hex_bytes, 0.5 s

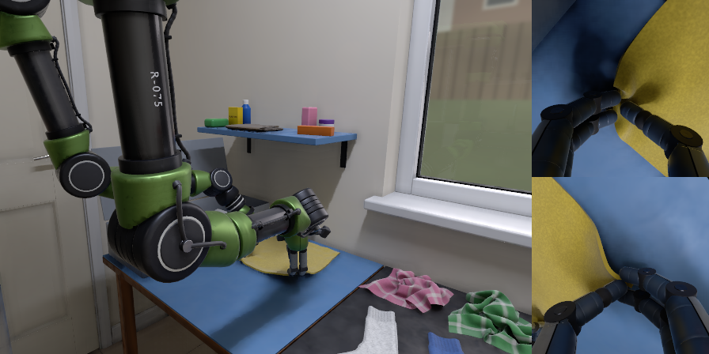R 79 421 785, 2 97 24, 18 23 -96, 0, tips 0 -1 140, 12 8 145, -12 1 143. L -70 451 939, 0 100 0, 100 0 2, 0, tips 0 8 142, 12 -8 144, -12 -10 144. Base. Camera 467, 0 22 98, 100 -1 0

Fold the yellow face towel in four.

800800800800800800FFF8008008008008008008008008007FD8077F8800800800D9780085780980079A8158007A7816800800800
